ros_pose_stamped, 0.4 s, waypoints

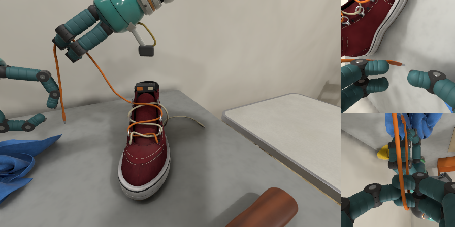R 508 97 1021, 10 84 -53, -99 11 -1, 0, tips 0 -5 128, 12 1 130, -12 1 130. L 498 158 911, 14 -66 -74, -34 67 -66, 20, tips 0 19 129, 12 -18 130, -12 -18 131. Base. Head -12 30. Camera 196 -19 1059, 85 -18 -50, -21 -98 0
right_pose: {position: {x: 0.5080, y: 0.0971, z: 1.0205}, orientation: {x: -0.583, y: 0.651, z: 0.321, w: 0.366}}
right_gripper: {position: 0.0000}
right_thumb: {thumb_x: 0.0000, thumb_y: -0.0051, thumb_z: 0.1282}
right_index: {index_x: 0.0115, index_y: 0.0014, index_z: 0.1297}
right_middle: {middle_x: -0.0115, middle_y: 0.0015, middle_z: 0.1297}
left_pose: {position: {x: 0.4983, y: 0.1585, z: 0.9110}, orientation: {x: -0.187, y: 0.913, z: -0.363, w: 0.001}}
left_gripper: {position: 0.0202}
left_thumb: {thumb_x: 0.0000, thumb_y: 0.0192, thumb_z: 0.1293}
left_index: {index_x: 0.0115, index_y: -0.0180, index_z: 0.1303}
left_middle: {middle_x: -0.0115, middle_y: -0.0181, middle_z: 0.1308}
base: {forward: 0.0000, left: 0.0000, turn_left: 0.000}
head: {pan: -0.209, tilt: 0.526}

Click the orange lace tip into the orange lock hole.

right_pose: {position: {x: 0.5082, y: 0.0970, z: 1.0207}, orientation: {x: -0.583, y: 0.651, z: 0.321, w: 0.366}}
right_thumb: {thumb_x: 0.0000, thumb_y: -0.0011, thumb_z: 0.1250}
right_index: {index_x: 0.0115, index_y: -0.0019, index_z: 0.1274}
right_middle: {middle_x: -0.0115, middle_y: -0.0018, middle_z: 0.1274}
left_pose: {position: {x: 0.4831, y: 0.1435, z: 0.8868}, orientation: {x: 0.218, y: 0.931, z: -0.269, w: 0.117}}
left_gripper: {position: 0.0204}
left_index: {index_x: 0.0115, index_y: -0.0179, index_z: 0.1304}
left_middle: {middle_x: -0.0115, middle_y: -0.0180, middle_z: 0.1309}
